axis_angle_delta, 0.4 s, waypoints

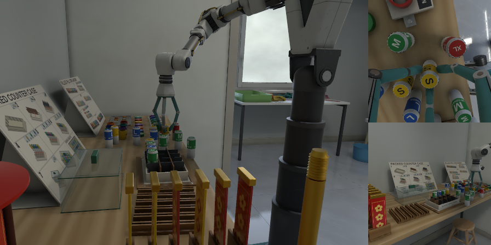R 408 -393 66, 0 0 -100, -66 75 0, 29, tips 0 -21 199, 18 10 200, -19 11 199. Base. Camera 618 742 349, -25 -95 -21, -97 25 2

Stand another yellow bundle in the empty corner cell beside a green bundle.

position: 0.4 1.4 7.1; gripper: 1.2; thumb: 0.0 1.4 -0.5; index: -2.0 -1.1 -0.8; middle: 1.9 -1.1 -0.7
base: 0.0 0.0 0.0
